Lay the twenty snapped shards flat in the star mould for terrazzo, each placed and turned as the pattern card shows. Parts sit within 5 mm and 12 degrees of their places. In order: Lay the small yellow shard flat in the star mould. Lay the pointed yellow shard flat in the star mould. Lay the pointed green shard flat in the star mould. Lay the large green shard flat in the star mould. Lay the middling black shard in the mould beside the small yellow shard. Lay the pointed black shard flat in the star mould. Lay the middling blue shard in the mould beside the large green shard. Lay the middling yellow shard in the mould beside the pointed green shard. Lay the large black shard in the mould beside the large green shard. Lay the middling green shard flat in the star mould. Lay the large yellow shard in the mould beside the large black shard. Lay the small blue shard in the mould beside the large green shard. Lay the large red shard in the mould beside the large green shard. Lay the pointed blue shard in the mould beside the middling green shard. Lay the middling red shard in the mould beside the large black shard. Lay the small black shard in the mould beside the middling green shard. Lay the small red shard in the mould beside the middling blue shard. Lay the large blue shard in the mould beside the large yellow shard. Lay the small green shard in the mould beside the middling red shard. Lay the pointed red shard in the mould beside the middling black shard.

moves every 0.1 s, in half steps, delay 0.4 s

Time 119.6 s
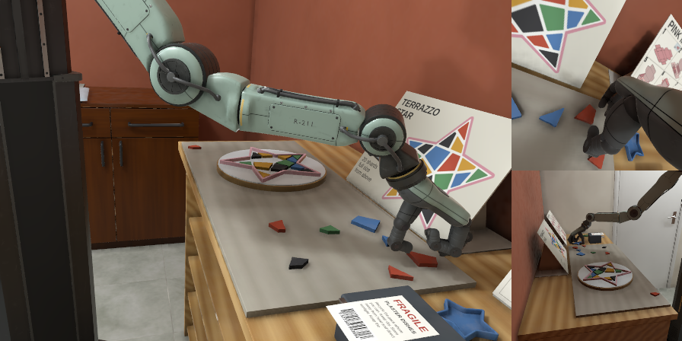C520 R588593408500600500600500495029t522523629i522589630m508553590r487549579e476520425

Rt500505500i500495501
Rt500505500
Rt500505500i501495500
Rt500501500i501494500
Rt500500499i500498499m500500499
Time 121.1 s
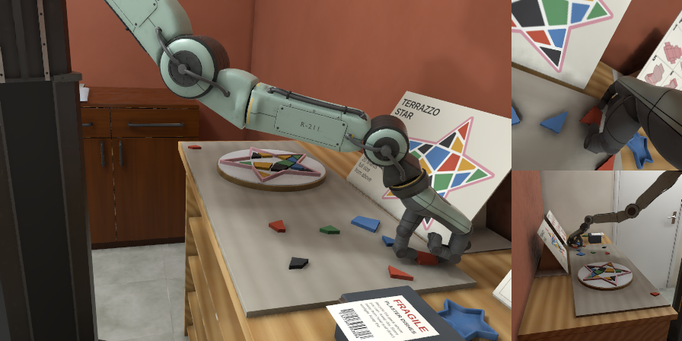C520 R591597410500600500600500495021t523528629i523583631m508553583r487549574e479517426

R453474592501454502500m500501497r500501497
R442486607500444503500
R440494617501440502500
R439500620501438502500
R439502620502438503500
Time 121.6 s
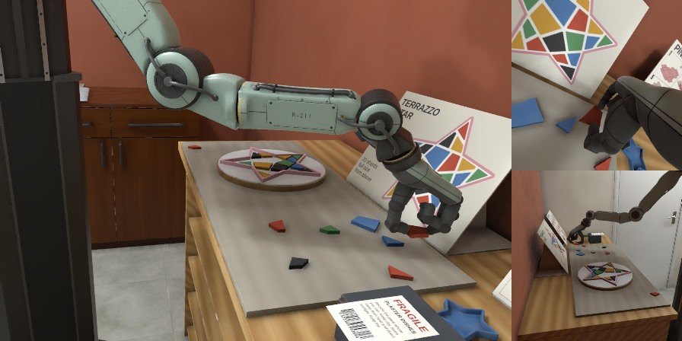C520 R586586420501600500599499511021t523528629i523583631m508553578r487550569e472524429

R439502620502438503500
R439502620502438503500
R438500621504438502500
R436500619503438500500
R438500618501440502500
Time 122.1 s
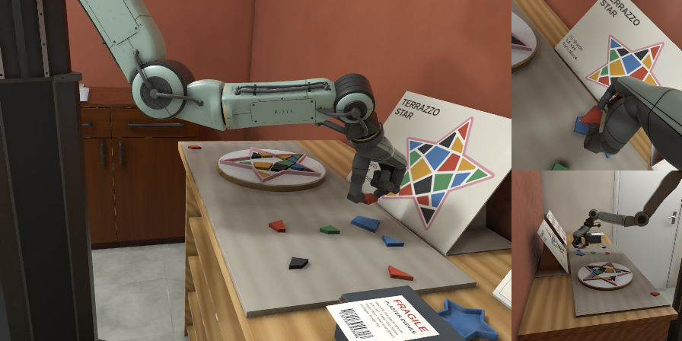C520 R570584451501600499579500562021t523528629i523583631m508554576r487551568e464530436

R439500620502438503500
R439500620502438503500
R438502621501438502500
R438504621501440502500
R438504621501440502500
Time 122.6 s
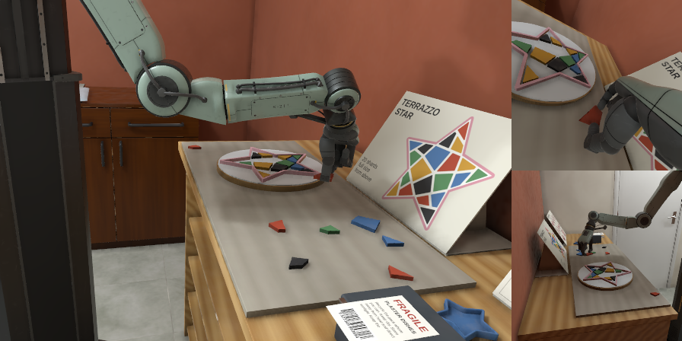C520 R554584484501600499532501595021t523528629i523583631m508554576r487551568e463530446

R441506616501442502500
R445508608501446502500
R454508586501456502500
R466508562501466502500
R480508537501480502500
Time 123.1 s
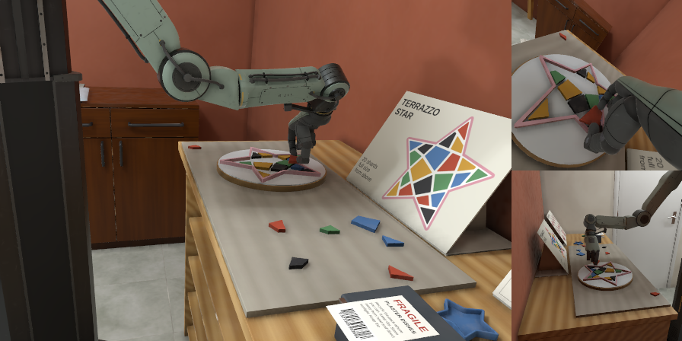C520 R538585517501600499474501597021t523528629i523583631m508554576r487551568e469524461

R490506517503492500500
R496504505
hold
R498500501500500500500
hold
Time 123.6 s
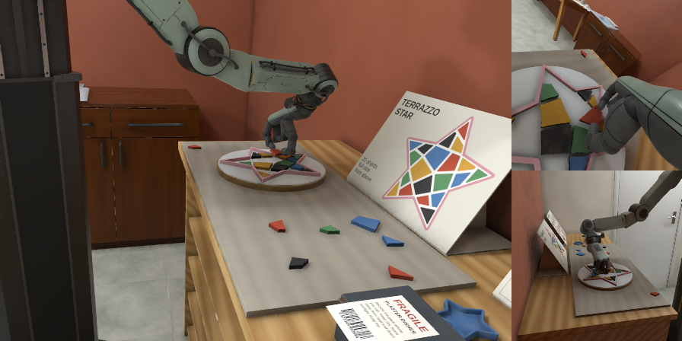C520 R527587538500600499441501581021t523528629i523583631m508554576r487551568e476513476

R500500500
hold
hold
hold
R502506499500498500500
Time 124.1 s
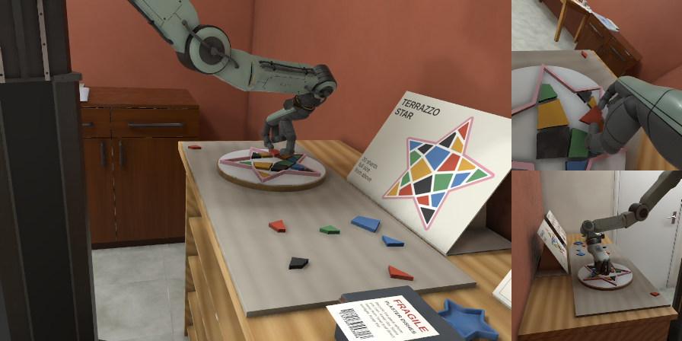C520 R527588539500600500440500580021t523528629i523583631m508554576r487551568e476513477

R502512499
R500514500500498500500
R500514500500498500500
R500510500
R500504500t499503499i500497499r500501500
R500502500t500501500i500499500
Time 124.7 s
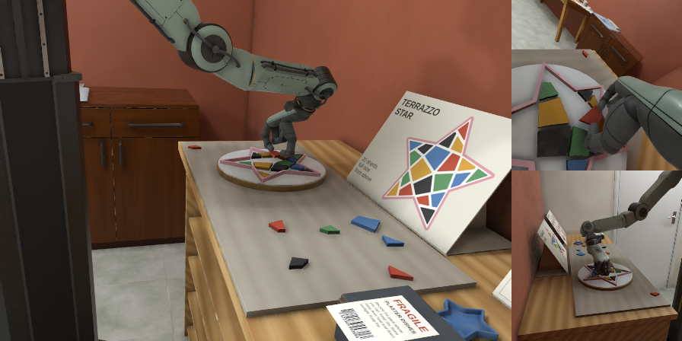C520 R527589539500600500439500579021t523528629i523583631m508554576r487551568e477512477

Rt500499500i500501500r500499500
Rr500499500
Rt500499500i500501500
Rt500498500i500502500
Ri500503500
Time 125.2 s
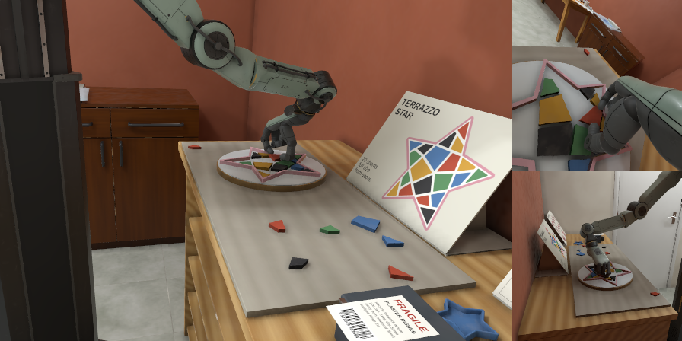C520 R527592539500600500438500579021t523528629i523583631m508554576r487552568e478510478

hold
R500498500
R500496500
R500492500m500499504r500499503
R500484497m500499507r500499506
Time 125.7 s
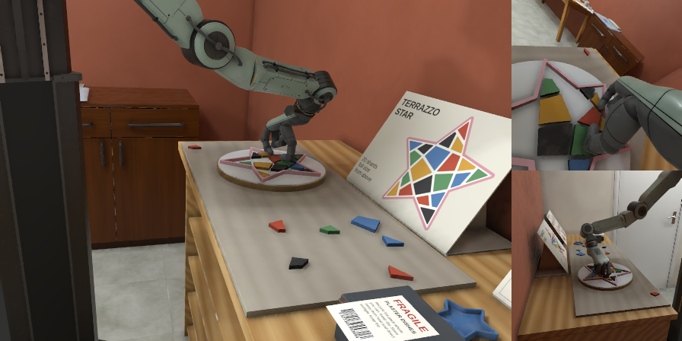C520 R527592539500600500438500579025t523526629i523585631m508554576r487551568e478510478

R501480492500502500500t500503500i500498500m500499513r500498511
R511478477500508500500t499506500i500495500r500499509
R521478457500514500500t500503499i500497499m500500505r500500505
R533480431501522502500t500500499i500499500m500500502
R543486406501528502500t500502500i500499500
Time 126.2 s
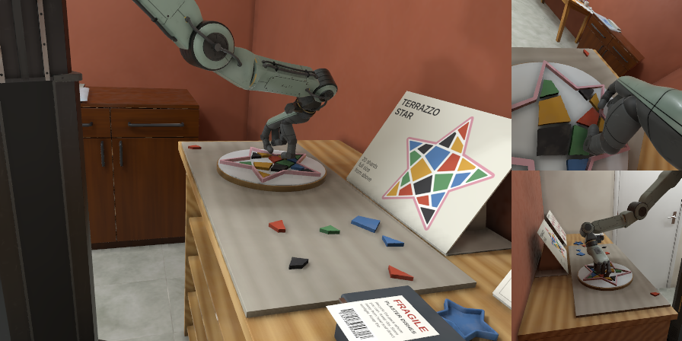C520 R527590539500600500438500579025t523525629i523586631m508553579r487550571e478511477

R551494390498534501500t500499500i500498500m499500500
R555498382498538501500i500499500
R555500382500538500500t500500499
R556500384499538498500t500503499i500498499m501500499r500500499
R556502381497538500500t500501500i500499500m501500501r500500501
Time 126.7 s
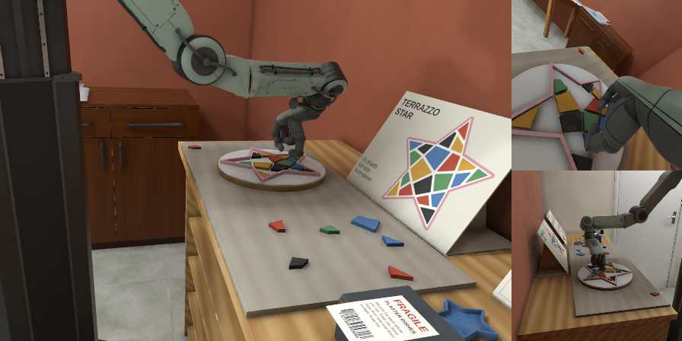C520 R534584524500600501452499588019t522529629i523583631m508552590r487549579e474519466

R556500381498538501500i500499500m500500501
R556500381500538500500t500500501i500501501
R558500380499538498500i500501500
R556500381497538500500
R556500381499538498500
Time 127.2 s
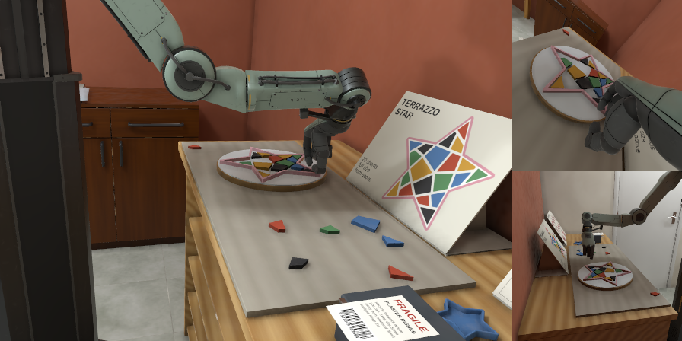C520 R549584491500600500487500599017t522531628i523581630m508552589r487549579e473523449

R555506382499538498500
R556510384497536500500
R554516388497536500500
R552518395499534498500
R541520415499528498500
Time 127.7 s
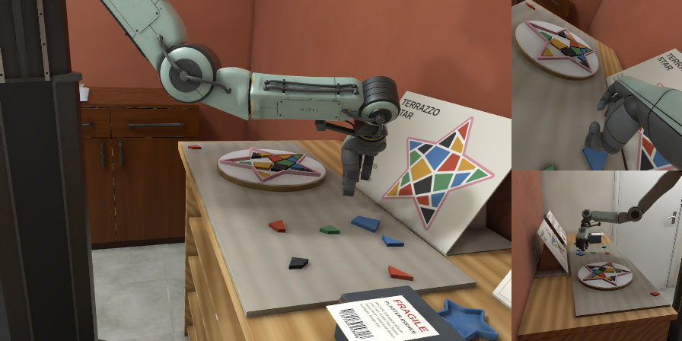C520 R564584458499600501524499597017t522531629i523582630m508552590r487549580e476521434

R531518437498520497500
R518516464496512498500
R511514484
R505510496499502498500
hold
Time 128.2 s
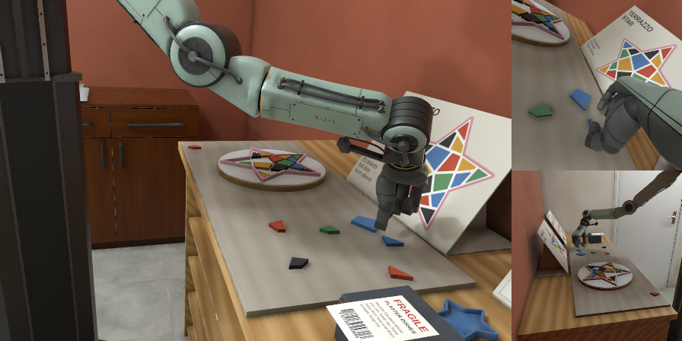C520 R577589428499600501554499584017t522531629i523582630m508552590r487549580e485511421

hold
hold
hold
R498510511
R500520520
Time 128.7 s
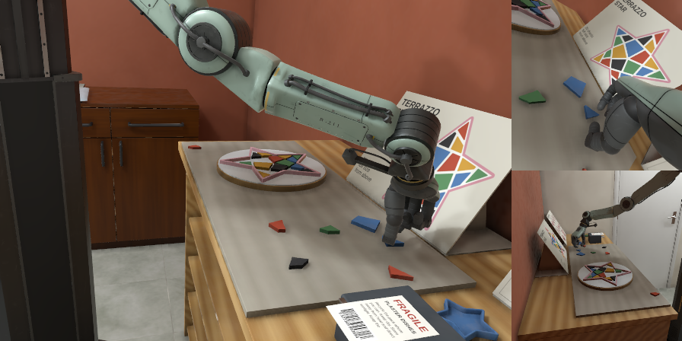C520 R579592423500600500559500581017t522531629i523582630m508552590r487549580e488506418

R500524520500498500500
R500522513
R499516506
R500510500t500502500i500498500
Rt500505500i501495500
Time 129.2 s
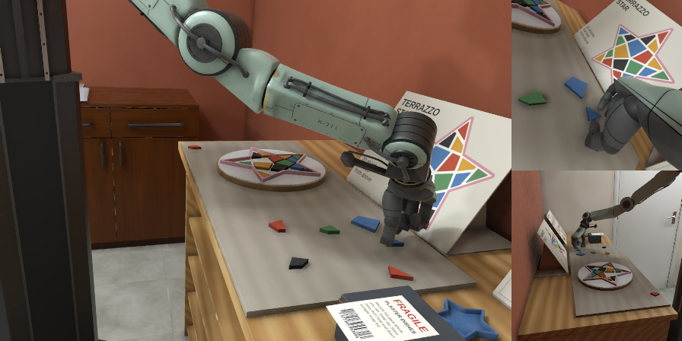C520 R579594425500600500559500581017t522531629i523582630m508552590r487549580e489506419

hold
Ri501495500
Rt500502500i500495500
Rt500498499i500499499r500500499
Rt500501498i500498498m500500497r500500497
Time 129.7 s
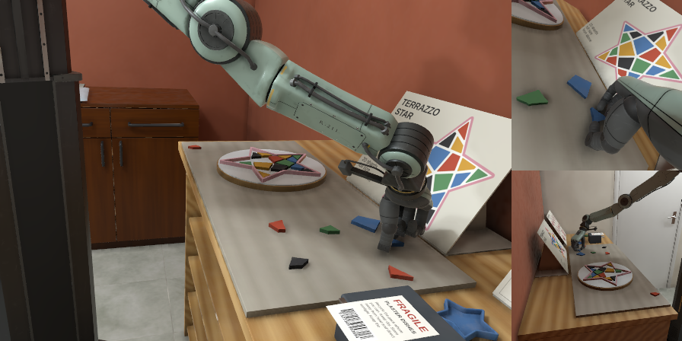C520 R579598427500600500558500582016t522532629i523581630m508552590r487549580e492502419

Rm500500496r500500496
Rt500503499i500497499r500500496
R500492500m500500496r500500497
R498484501m501500496r500500497
R497474502t500503499i500496499m501500496r500500497
R495466506500498500500i501495499m500500496r500500497
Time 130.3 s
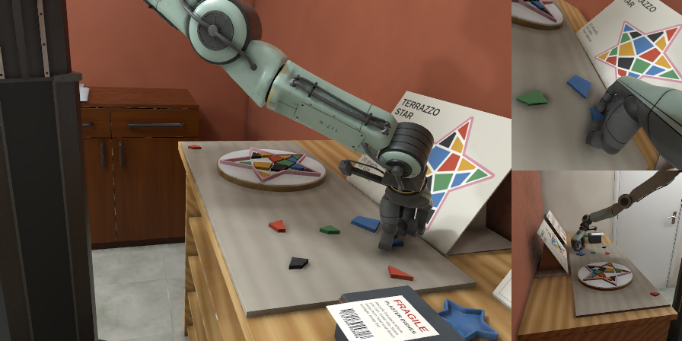C520 R579598427500600500558500582010t522535628i524576630m508552587r487549577e492502419

R484462519500494500500m500500496r500501497
R471462531500488500500
R454468549500482500500t500504498m500501497r500501497
R442474566501476502500
R429484582500470503500
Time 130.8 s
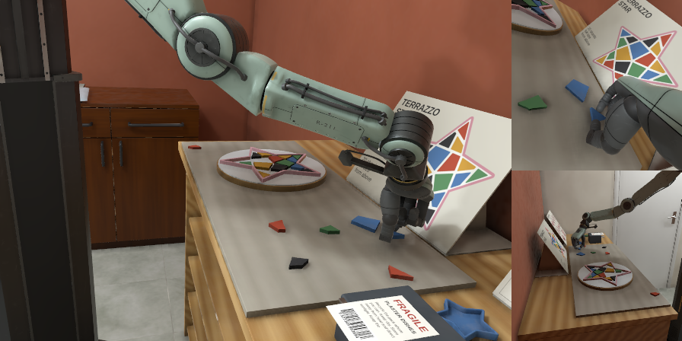C520 R579592427500600500557500582009t522535628i524575630m508552581r487549572e486509421

R419494595501466502500m500501499r500502499
R412500600501464502500
R409502599501462502500
R410502601501462502500
R410502601502462503500
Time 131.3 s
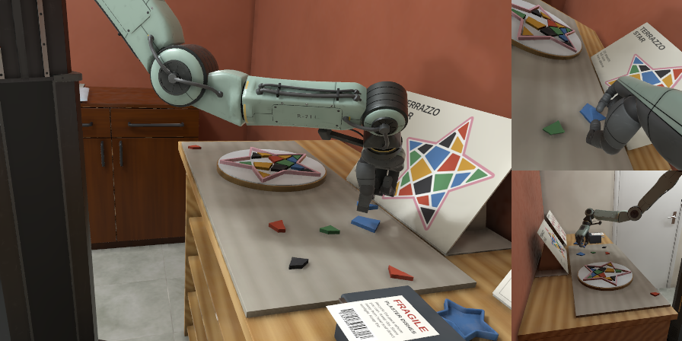C520 R566584442501600499541500591010t522536628i524575631m508553577r487550569e473523429

R410500601501462504500
R412502600500462503500
R410502601501464502500
R410502601502464503500
R410502601501462502500
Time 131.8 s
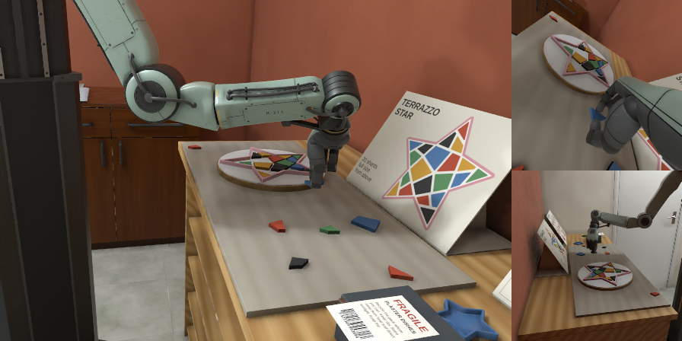C520 R542584470501600500508500600010t522536628i524575631m508554576r487552568e458532440

R412504600501462502500
R412508597502464503500
R417510593502466503500
R429510579503470500500
R445510563503476500500
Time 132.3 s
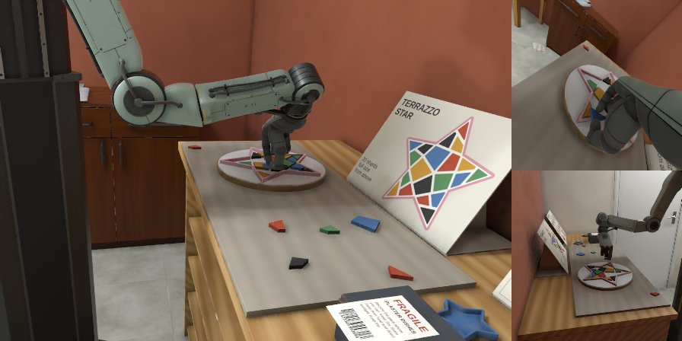C520 R518584498501600499473501596010t522536628i524575631m508554576r487552568e448536450

R463510540501486502500
R481508521501492502500
R493504508
R498502504
hold
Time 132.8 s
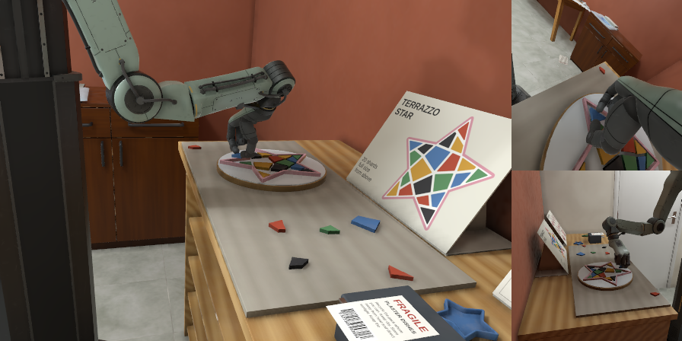C520 R498586521501600499447501585010t522536628i524575631m508554576r487552568e444537457

hold
hold
R500506500501500502500
R500512500
R500514500
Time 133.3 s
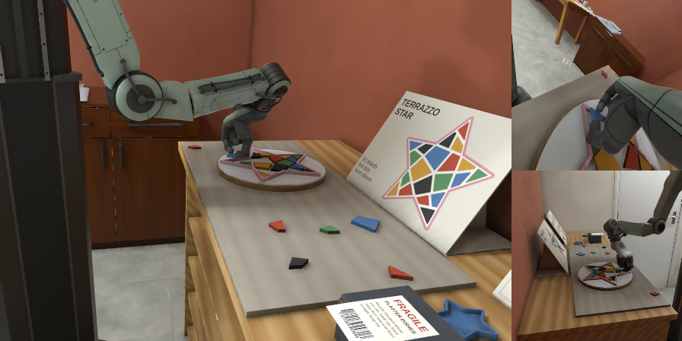C520 R496588524500600500444500583010t523536628i524575631m508554576r487552568e443537459

R500512500
R499510498
R499506498t500502500
R500502500t500501500i500499499
Rt500499500i500501500
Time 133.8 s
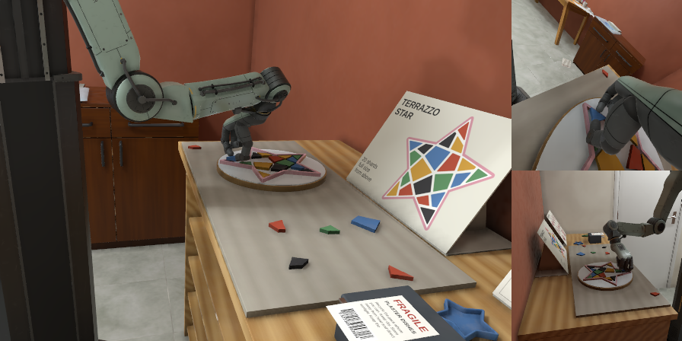C520 R496590524499600500444500583010t523536628i524575631m508554576r487552568e443537459

hold
Ri500502500m500500501r500500501
Rt500498500i499504500m500499506r500498505
Rm500498509r500497508
Rt500499500m500498509r500497508
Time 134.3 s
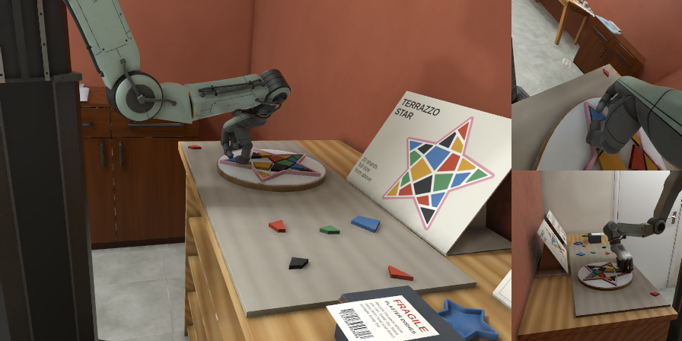C520 R496591524499600500444500583011t523535629i524575631m508554576r487552568e443537458

Rm500500507r500499506
R500496500
R500492500r500500502
R500486497m500500501
R501480492500504500500t500498500i500501500
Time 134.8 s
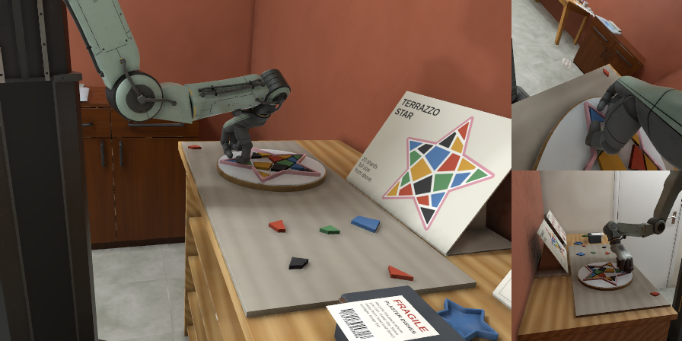C520 R496591524500600500444500583014t522533629i523579631m508552585r487549576e443537458

R507478475500512500500
R512480456500524500500
R521484430500540500500
R529486404500552500500
R532492389500562500500
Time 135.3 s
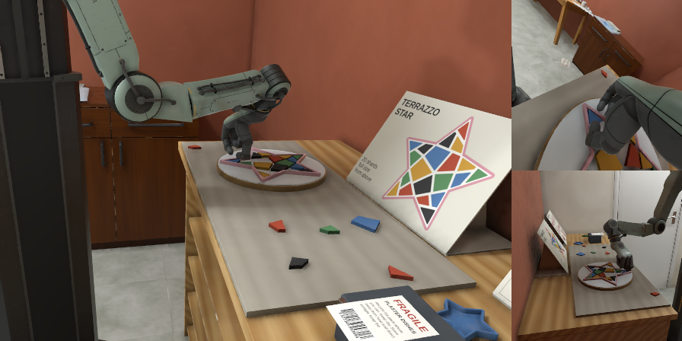C520 R496588523500600500446500584015t522532629i523580631m508552589r487549579e443537458

R535498382498566501500
R535502379497568500500
R538502377497568500500
R538502377497570500500
R538502377497570500500
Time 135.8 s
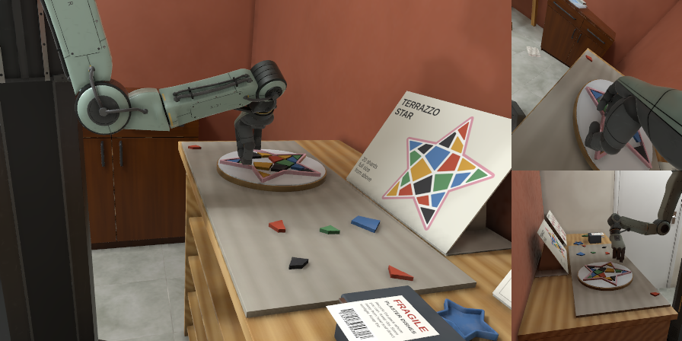C520 R503584499500600501489499599016t522531629i523581631m508552589r487549579e432541447

R537508375496568498500
R537512378496568498500
R536516384497566500500
R534520391497562500500
R528522410494550499500
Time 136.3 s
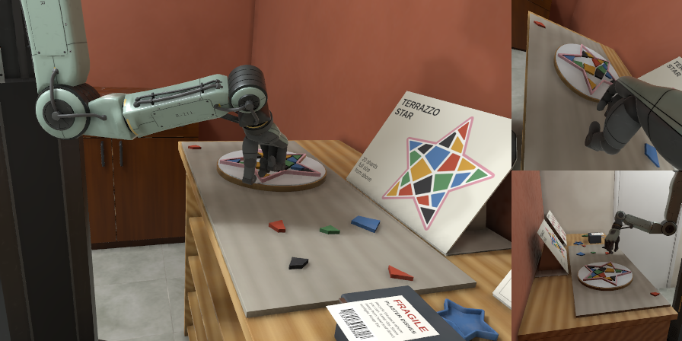C520 R511584468499600502546499589016t522531629i523581631m508552589r487549579e418543441

R522522432494538499500
R513520460497524500500
R507516482497510500500
R502510493
hold
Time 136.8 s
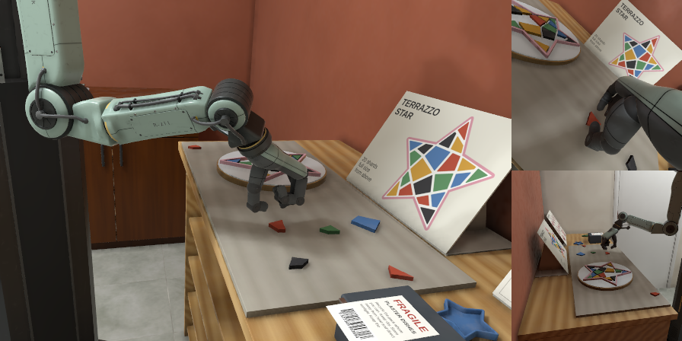C520 R520589436500600501589500545016t522531629i523581631m508552589r487549579e414543440

R500502500
hold
hold
hold
R506510508500502500500
R510520517
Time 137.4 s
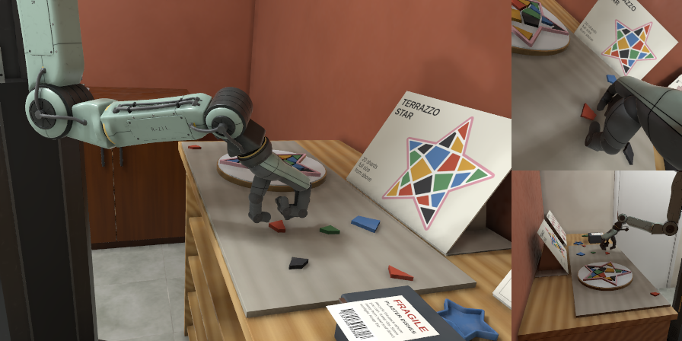C520 R521592432500600500592500539016t522531629i523581631m508552589r487549579e414543440

R509522516
R506522508
R504516505
R501508502t500502500i500498500
R500504500t500505500i501495500
Ri501495500
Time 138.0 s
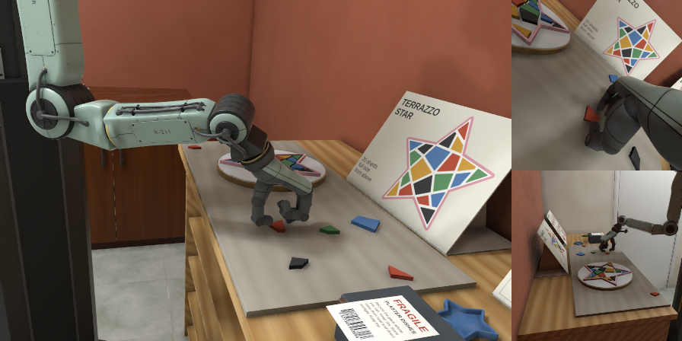C520 R523595435500600500593500538016t522531629i523581631m508552589r487549579e414543440

Ri501495500
Rt500499500i500498500
Rt500499499i500498499
Rt500501499i500498498m500500496r500500497
Rt500503499i500496499
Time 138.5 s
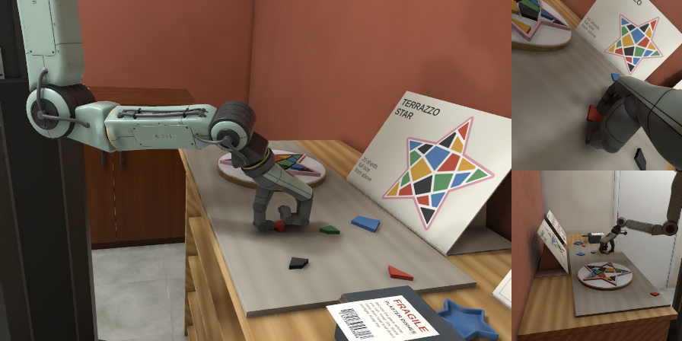C520 R524598435500600500593500538011t522535629i524576631m508552589r487549579e414543440

Rm500500496r500500496
Rt500503499m500500496r500500497
Rt501504499i501496499m500500496r500500497
R500500500i501496498m500500496r500500497
Rt500504499m500500497r500501497
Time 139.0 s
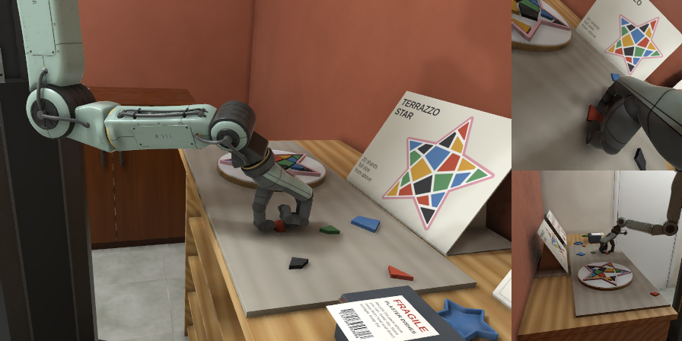C520 R524598435500600500593500538010t522535628i524574630m508553586r487549577e414543440

R500496500m500501497r500501497
R500490500
R498480501m500501498r500501498
R498468504502502499500i501495498
R499460516502506499500t501504498r500501498
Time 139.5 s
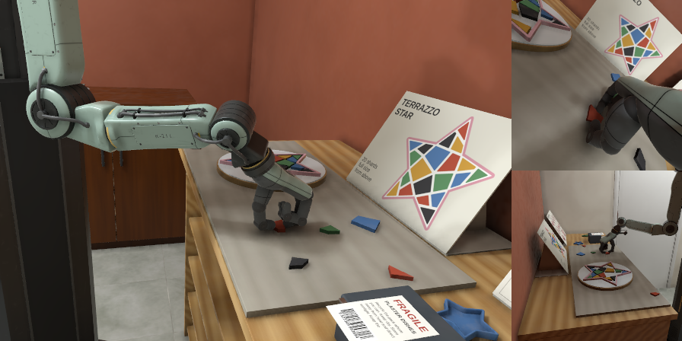C520 R524598435500600500593500538009t523535629i524574631m508553580r487549572e414543440

R499458536500512500500m500500499
R498464558498518501500t501505498
R497474577500524500500m500500499r500501499
R495480588500528500500
R495488588500528500500
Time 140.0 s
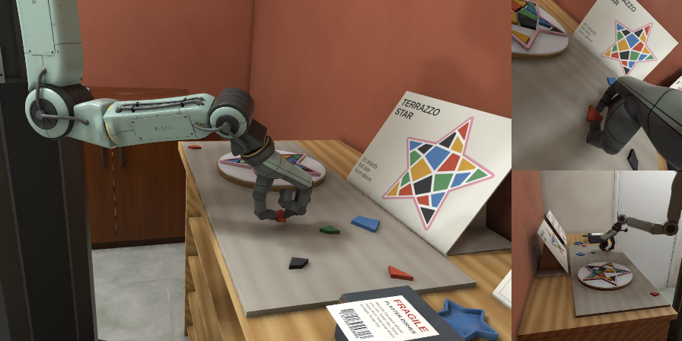C520 R523591437501600500593499536010t522535629i524574631m508554577r487551569e413543441

R496496585502526499500
R496500585503526500500
R497502590503528500500
R498504591503530500500
R496504592502530499500
